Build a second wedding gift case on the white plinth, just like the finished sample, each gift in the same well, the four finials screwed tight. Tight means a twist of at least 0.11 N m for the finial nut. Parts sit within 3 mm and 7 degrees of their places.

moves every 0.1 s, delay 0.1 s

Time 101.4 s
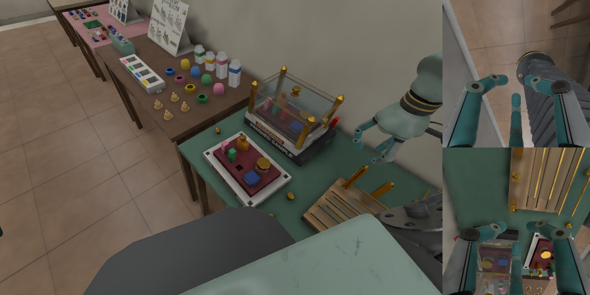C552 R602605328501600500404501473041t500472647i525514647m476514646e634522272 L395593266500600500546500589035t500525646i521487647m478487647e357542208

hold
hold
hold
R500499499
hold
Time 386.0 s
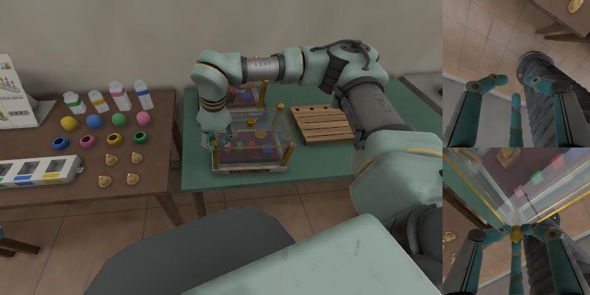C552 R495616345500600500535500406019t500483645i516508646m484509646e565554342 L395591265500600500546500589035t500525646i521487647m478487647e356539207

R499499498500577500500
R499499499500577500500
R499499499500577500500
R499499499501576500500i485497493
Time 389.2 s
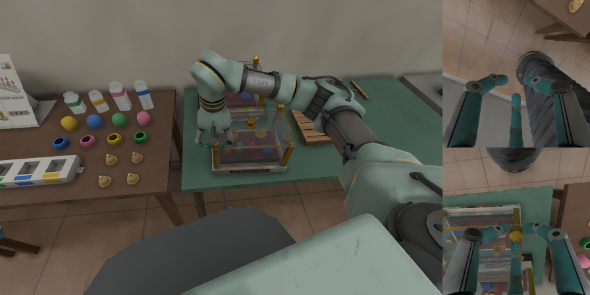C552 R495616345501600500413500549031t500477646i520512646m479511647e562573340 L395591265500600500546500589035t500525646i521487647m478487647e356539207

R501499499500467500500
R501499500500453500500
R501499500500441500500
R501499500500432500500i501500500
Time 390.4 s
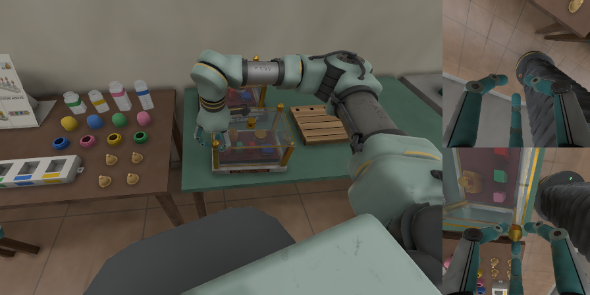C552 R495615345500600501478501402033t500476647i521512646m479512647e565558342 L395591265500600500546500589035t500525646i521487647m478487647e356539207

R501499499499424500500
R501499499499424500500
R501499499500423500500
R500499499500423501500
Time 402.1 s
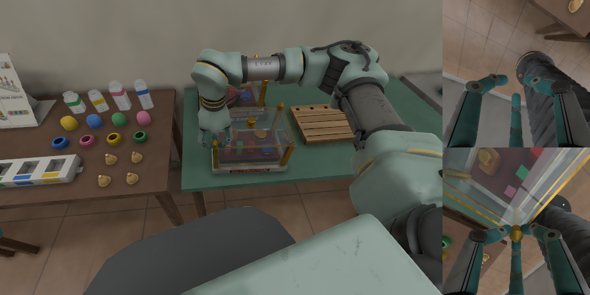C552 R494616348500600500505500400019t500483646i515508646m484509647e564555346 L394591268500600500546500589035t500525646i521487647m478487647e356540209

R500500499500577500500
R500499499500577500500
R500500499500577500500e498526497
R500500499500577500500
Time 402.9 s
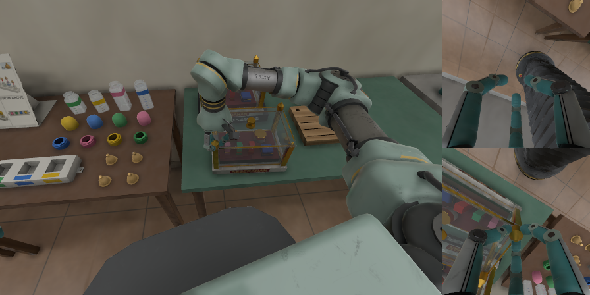C552 R495616345500600500400500501019t500483646i515508646m484509647e564568341 L395591265500600500546500589035t500525646i521487647m478487647e356539207

R500499500501544500500
R500499499500530500500i477494487m520486487
R500499499500517500500
hold
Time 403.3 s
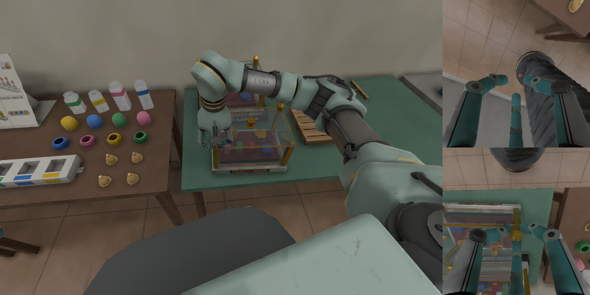C552 R495616345500600500411500546019t500483646i516507646m486510647e563572340 L395591265500600500546500589035t500525646i521487647m478487647e356539207

Ri476495487m518484487
hold
hold
Rt500512494i481494491m515488491
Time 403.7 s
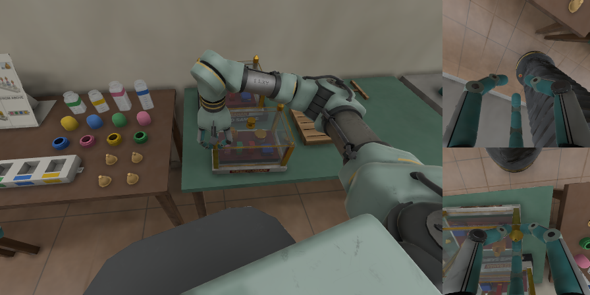C552 R495616345500600500413500549020t500482646i516507647m485510647e563573340 L395591265500600500546500589035t500525646i521487647m478487647e356539207

Rt500505498i492499497m506495497
R500499499500501500500t500499500i501500500m499500500
Rt500498500i501501500m498501500
R501500499t500497500i502502500m497501500
Rt500497500i503503500m497502500
Rt500495500i504504500m495502500
Rt500497500
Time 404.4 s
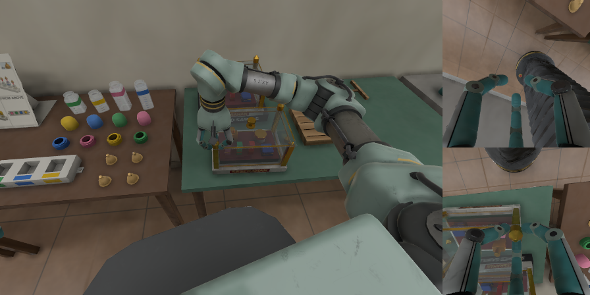C552 R495616345500600500414500550027t500478647i519509647m482512647e563573340 L395591265500600500546500589035t500525646i521487647m478487647e356539207

hold
hold
Ri500501500
R501499499500496500500
R501498499500491500500
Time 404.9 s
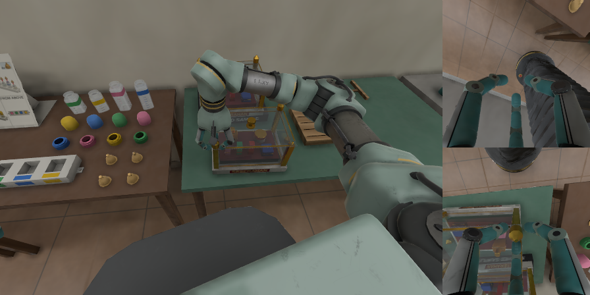C552 R495616345500600500414500550033t500476647i521512647m478513647e563573340 L395591265500600500546500589035t500525646i521487647m478487647e356539207

R500498500500483500500
R500498500500476500500
R501499500500471500500
R501499499500469500500t500503500i497498500m504497500
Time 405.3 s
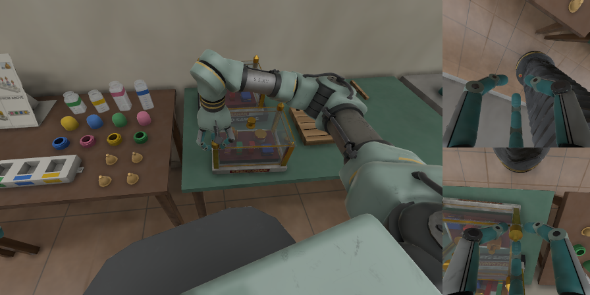C552 R495615345500600500406500534033t500476647i521512647m478513647e563571340 L395591265500600500546500589035t500525646i521487647m478487647e356539207

R501500499500472500500t500512500i489494500m511493500
R501500499500478500500t500505498i493496497m507496497
R501500500500486500500t500502500i498499500m503498499
Rt500506497i493496496m508496496
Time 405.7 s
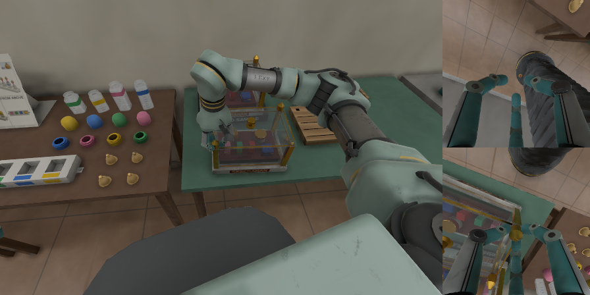C552 R495616345501600500400501505022t500481647i516509647m483509647e563569341 L395591265500600500546500589035t500525646i521487647m478487647e356539207

R501499500500501500500t500516494i483489491m519490491
R501499499500507501500t500524488i473484482m528484482
R501499499500511501500t500525486i471482479m529483479
R501499499500512500500m528483480
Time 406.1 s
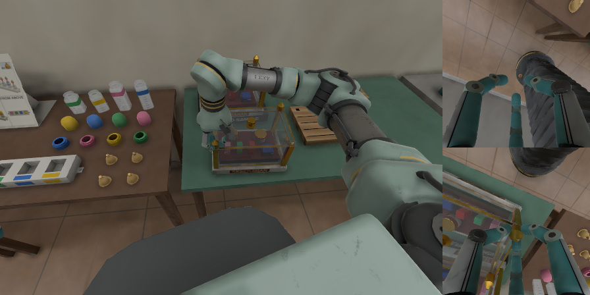C552 R495616345500600500400500506018t500483646i515509646m486509646e564568341 L395591265500600500546500589035t500525646i521487647m478487647e356539207

R500499499500513500500t500524487
R500499499500513500500
R500499498500514500500i470484479m526482480
R500499498500514500500
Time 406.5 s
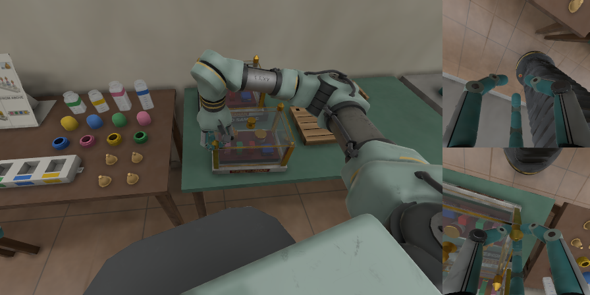C552 R495616345500600500402500519018t500483646i516507646m488510646e563570340 L395591265500600500546500589035t500525646i521487647m478487647e356539207

R500499498500514500500i469486480m524480481
R500499498500513500500
R500499498500513500500
R500499498500514500500
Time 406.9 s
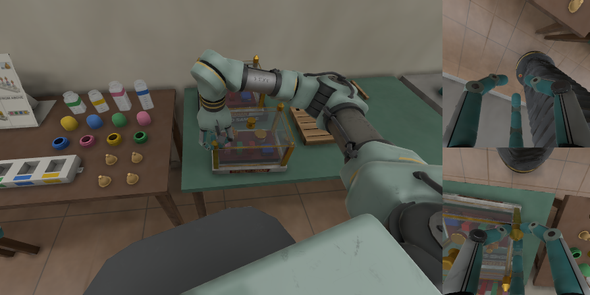C552 R495616345500600500406500533018t500483646i517506646m488510646e563571340 L395591265500600500546500589035t500525646i521487647m478487647e356539207

R500499498500514500500i468488479m522479481
R500499498501514500500
Ri467489479m522478481
hold
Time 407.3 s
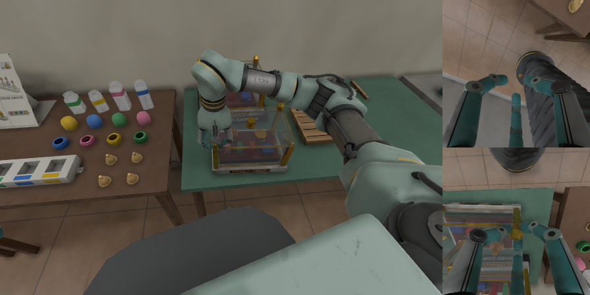C552 R495616345500600500411500546018t500483646i517506646m489511646e563572340 L395591265500600500546500589035t500525646i521487647m478487647e356539207

R500499498500503500500t501524486m521477481
hold
hold
Rt501520490i473489484m519482485
Rt500508497i489497496m507492496
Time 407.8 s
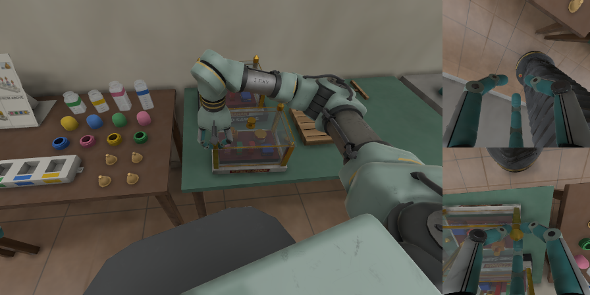C552 R495616345500600500412500548019t500482647i518506647m489511646e563572340 L395591265500600500546500589035t500525646i521487647m478487647e356539207

Rt500499500i501500500m499500500
Rt500498500i501501500m498501500
Rt500497500i502502500m497501500
Rt500497499i503502499m497501499
Rt500495500i504504500m494501500
Rt500497500i502504500m494501500
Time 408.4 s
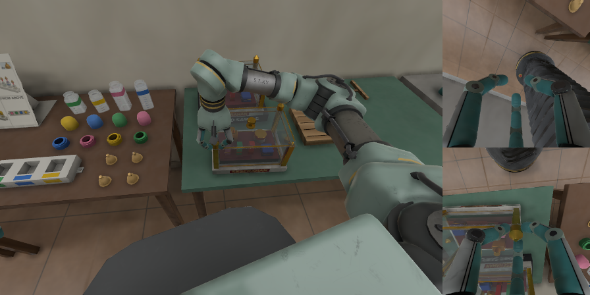C552 R495616345500600500413500549025t500479647i519507647m485513647e563572340 L395591265500600500546500589035t500525646i521487647m478487647e356539207

Rm495500500
Ri500502500
hold
R501499499500497500500i500501500
R501499499500492500500
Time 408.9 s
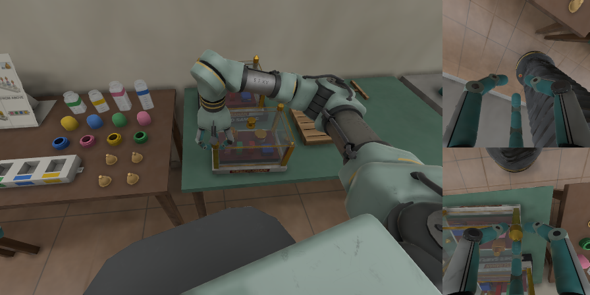C552 R495616345500600500413500549033t500476647i521511646m479513646e563572340 L395591265500600500546500589035t500525646i521487647m478487647e356539207

R501498499500484500500
R501499499500476500500
R501499499500471500500
R501499499500469500500t500504500i497499500m502498500
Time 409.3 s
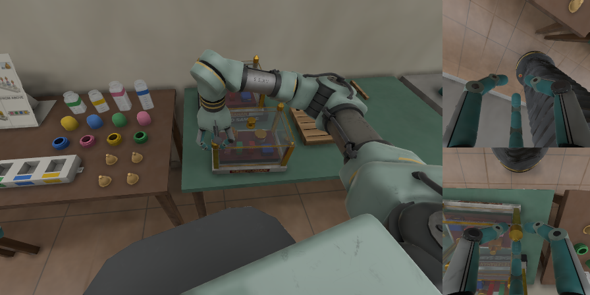C552 R495615345501600500407501537033t500476647i521512646m479513646e563571340 L395591265500600500546500589035t500525646i521487647m478487647e356539207

R501500499500473500500t500512500i490494500m509494500
R501500500500479501500i490494500
R501500500500487501500t500506500i494496500m509495500
Rt500505497i495497497m504498497
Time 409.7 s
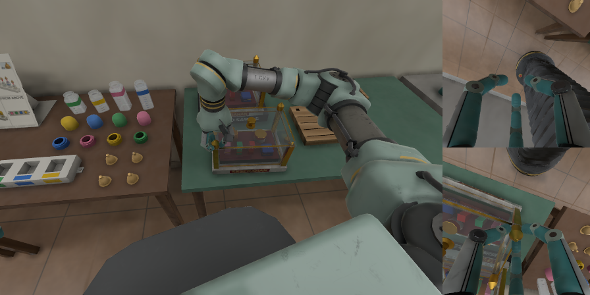C552 R495615345501600500400501508021t500482648i516509647m483510647e564568341 L395591265500600500546500589035t500525646i521487647m478487647e356539207

R500501500500501500500t500514492i484490490m515492490
R500501499500506500500t500523487i475484482m525486482
R500500499500510500500t500525485i472483479m528484480
R500499499500512500500m527485481
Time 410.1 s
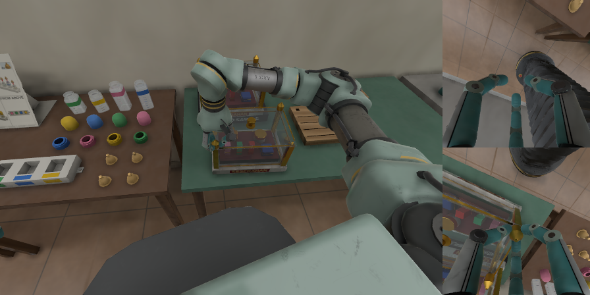C552 R495616345500600500400500504019t500483647i515509647m485509646e564568341 L395591265500600500546500589035t500525646i521487647m478487647e356539207

R500499499500513500500t500524486
R500499499500514500500
R500499499500514500500
R500499499500514500500m524483482
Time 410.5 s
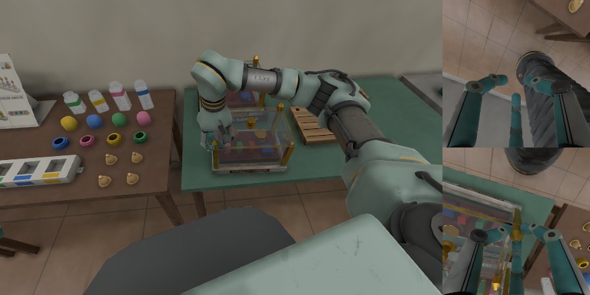C552 R495616345500600500401500517018t500483646i516508646m486510646e563569341 L395591265500600500546500589035t500525646i521487647m478487647e356539207

R500499498501514500500
R500499498501514500500
R500499498500514500500i469487479m522481482
R500499498500514500500
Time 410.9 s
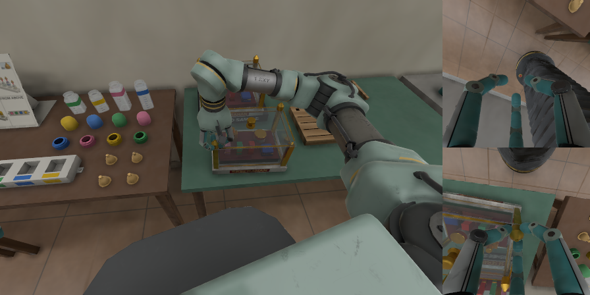C552 R495616345500600500405500531018t500483646i517506646m488511645e563571340 L395591265500600500546500589035t500525646i521487647m478487647e356539207

R500499499500514500500i468489479m521479482
R500499499500513500500
R499499499500510500500i468491479m520477482
hold
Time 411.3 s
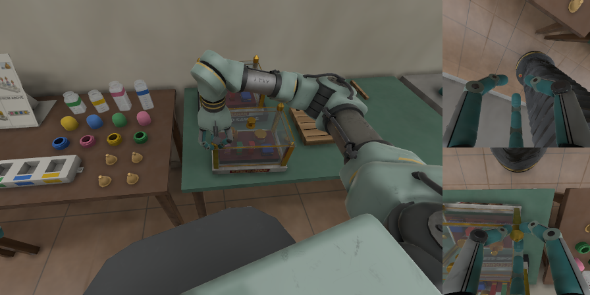C552 R495616345501600500410501544018t500484646i517505646m488512645e563572340 L395591265500600500546500589035t500525646i521487647m478487647e356539207

Ri467493479m519476482
hold
Ri466494479m518474482
hold
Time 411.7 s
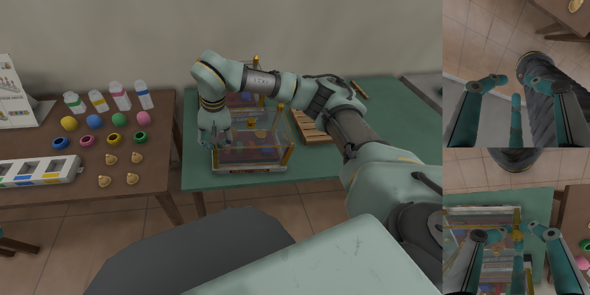C552 R495616345501600500412501548018t500484646i517504646m489512645e563572340 L395591265500600500546500589035t500525646i521487647m478487647e356539207

Rt501519490i472493484m517479486
R500498499t500508497i489497496m507492496
Rt500499500i501500500m500501500
Rt500498500i502501500m498501500
Rt500497500i502502500m497501500
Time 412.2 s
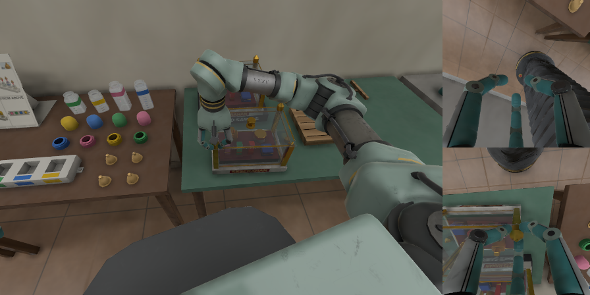C552 R495616345501600500412501548020t500482647i518504647m488513646e563572340 L395591265500600500546500589035t500525646i521487647m478487647e356539207

Rt500497499i503503499m497501499
Rt500494499i503505500m494501500
Ri502505500m494500500
Rt500497500i501505500m495499501
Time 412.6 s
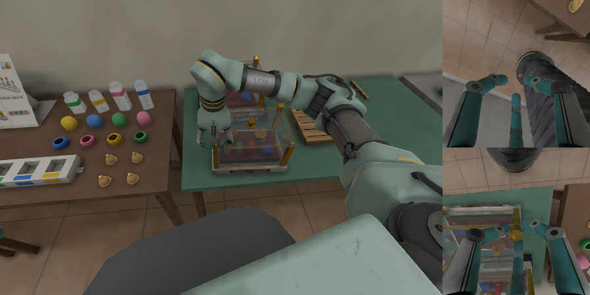C552 R495615345501600500413501549028t500478646i521507646m484514645e563572340 L395591265500600500546500589035t500525646i521487647m478487647e356539207

Ri500503500m497499501
Rm498499501
hold
hold
R501491499
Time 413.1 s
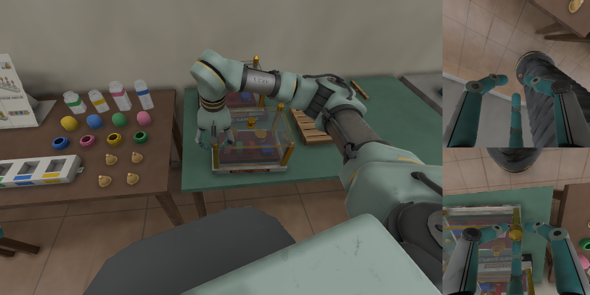C552 R495616345501600500413501549034t500475646i522512646m479513647e563572340 L395591265500600500546500589035t500525646i521487647m478487647e356539207

R501481499
R504469501500496500500
R509464503500491500500
R520470508500480501500
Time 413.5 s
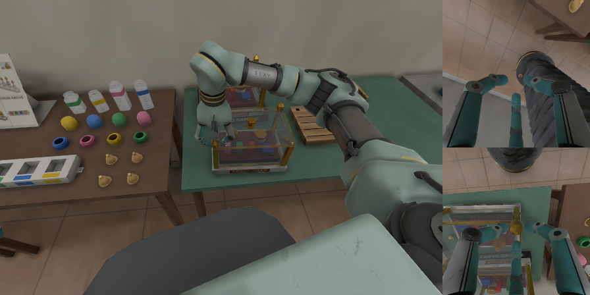C552 R495610345501600500412501547034t500475646i522512646m479513647e563569341 L395591265500600500546500589035t500525646i521487647m478487647e356539207

R532480514500469502500
R546491521500455503500
R557497527501445503500i500501500
R563500530501437503500
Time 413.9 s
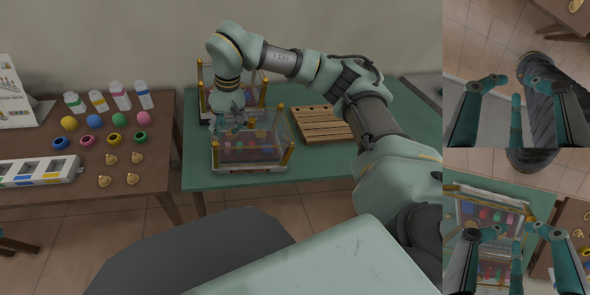C552 R505604350499600500401499515034t500475646i522512646m479513647e571561340 L395591265500600500546500589035t500525646i521487647m478487647e356539207

R566500531502434504500
R567501531503433504500
R567501531504433504500
R566502531504433504500
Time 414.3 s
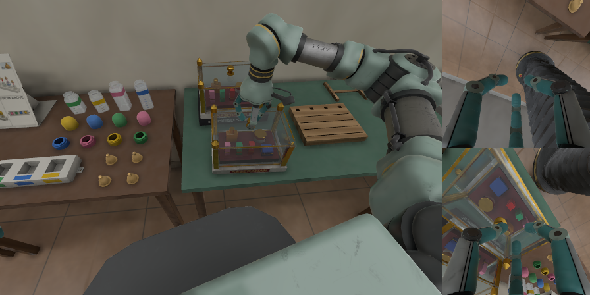C552 R525604360495600500415495448034t500475646i521513646m478513647e590556334 L395591265500600500546500589035t500525646i521487647m478487647e356539207

R565502531505434504500
R564502530505435504500
R563503529506436504500
R562503529507437504500
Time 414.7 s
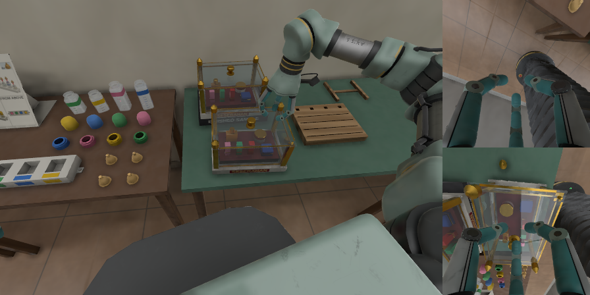C552 R545605369491600499469496405034t500475646i521513646m478513647e603552326 L395591265500600500546500589035t500525646i521487647m478487647e356539207

R561504529507438504500
R555511526507444503500
R547520522507452503500
R535533516505464502500
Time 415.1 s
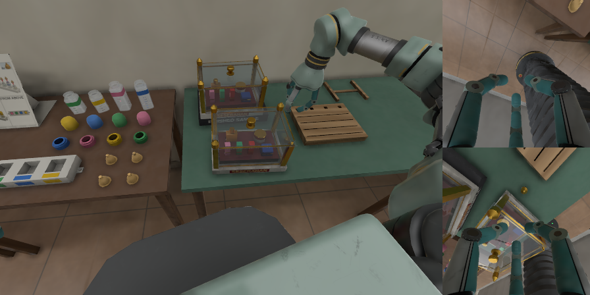C552 R563607378487599499532503405034t500475646i521513646m478513647e609550321 L395591265500600500546500589035t500525646i521487647m478487647e356539207

R524543510504475501500
R514548506503485500500
R507551502
R503551500501497500500
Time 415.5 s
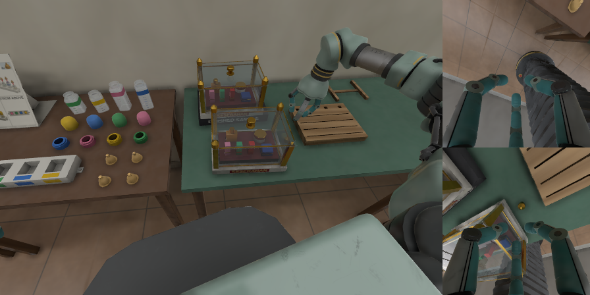C552 R570620382486599499557507418034t500475646i521513646m478513647e610554320 L395591265500600500546500589035t500525646i521487647m478487647e356539207

R501551499
R501546499
R500538499
R500525499
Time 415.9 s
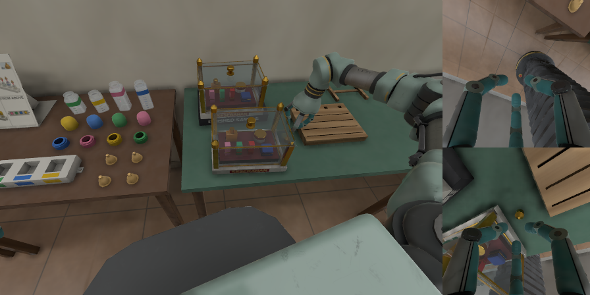C552 R571636382486599498558507419034t500475646i521513646m478513647e608561321 L395591265500600500546500589035t500525646i521487647m478487647e356539207

R500514499
hold
hold
hold
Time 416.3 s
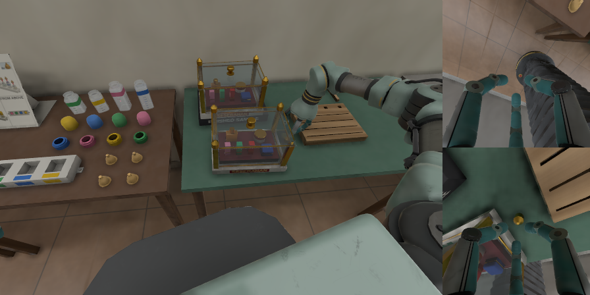C552 R571641382486599499558507419034t500475646i521513646m478513647e607564321 L395591265500600500546500589035t500525646i521487647m478487647e356539207

hold
R500506499
R500513499500501500500
R499524499
R499530499
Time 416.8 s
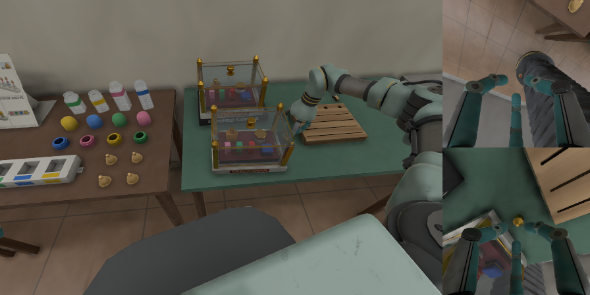C552 R571643382486599499557507418034t500475646i521513646m478513647e607565321 L395591265500600500546500589035t500525646i521487647m478487647e356539207

R499529499
R500523499
R501514499
hold
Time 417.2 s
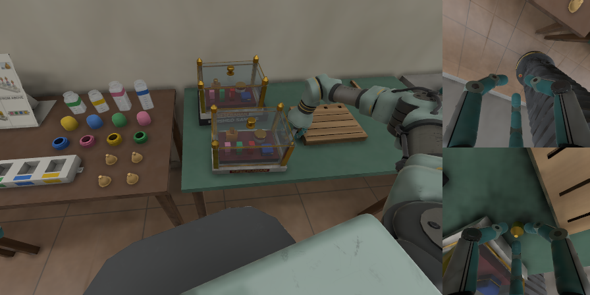C552 R570652382486599499557507418034t500475646i521513646m478513647e605569322 L395591265500600500546500589035t500525646i521487647m478487647e356539207

R500502499
Rt500504500i497498500m504498500
Rm504497500
Rt500504500i497498500m504497500
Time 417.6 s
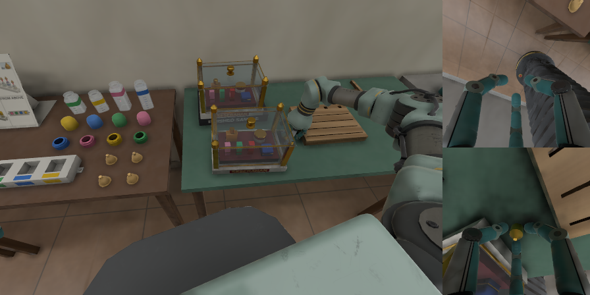C552 R571653382486599499557507418031t500477646i521512646m480512647e604570322 L395591265500600500546500589035t500525646i521487647m478487647e356539207

Rt500504500i496498500m505497500
Rt500504500
Rt500504500i496498500
Rt500501499i498499499m503498498
Rt500505497i493496496m509495495
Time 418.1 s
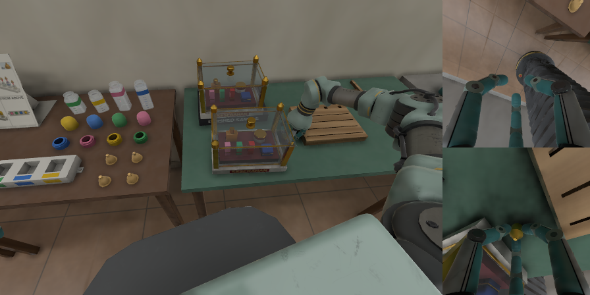C552 R570653382486599499557507418022t500481647i517510647m484509647e604570322 L395591265500600500546500589035t500525646i521487647m478487647e356539207

Rt500510495i488492493m514492492
Rt500511495i486492492m515492492
R500498499
R500492499i486493493m513492493
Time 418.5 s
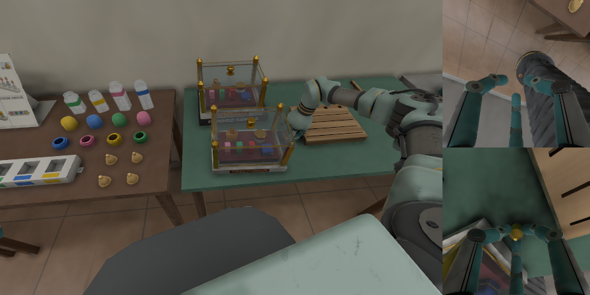C552 R570653382486599499557507418019t500482646i516509646m486508646e604570322 L395591265500600500546500589035t500525646i521487647m478487647e356539207

R500484499
R500469499
R500455499
R501443499
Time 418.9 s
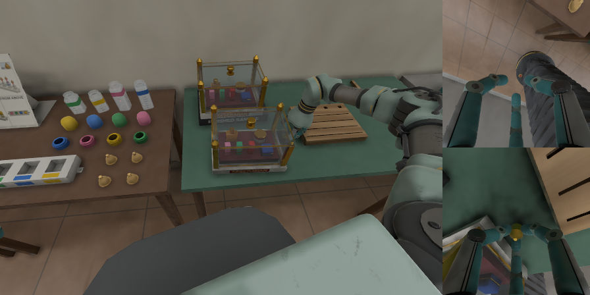C552 R570650382486599499557507418019t500482646i516509645m486508646e605568322 L395591265500600500546500589035t500525646i521487647m478487647e356539207

R500437499
R500434499
R500435499
R500444499
